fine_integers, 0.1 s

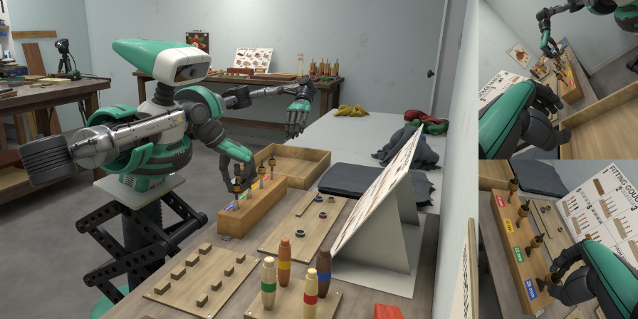R 450 -172 131, -2 2 -100, 77 64 -1, 16, tips 15 30 125, 24 61 126, 7 61 125, -10 42 59, -22 41 54. L 427 291 149, 3 -34 -94, -8 94 -34, 34, tips 15 -22 125, 21 -71 125, 4 -71 126, -12 -72 122, -27 -74 109. Base. Camera 901 -1038 524, -43 84 -32, 89 45 0
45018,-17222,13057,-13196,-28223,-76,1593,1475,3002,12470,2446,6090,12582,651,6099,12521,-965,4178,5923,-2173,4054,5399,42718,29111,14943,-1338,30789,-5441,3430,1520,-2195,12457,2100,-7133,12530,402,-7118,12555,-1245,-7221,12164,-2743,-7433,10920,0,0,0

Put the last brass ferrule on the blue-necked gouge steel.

44951,-17266,12828,-13197,-28235,-83,113,1579,3700,12322,2335,5641,12443,633,5890,12432,-967,4185,5900,-2152,4058,5401,42709,29122,14943,-1337,30788,-5441,3422,1480,-2239,12496,2097,-7173,12542,405,-7137,12561,-1247,-7226,12167,-2738,-7453,10930,2,-2,0
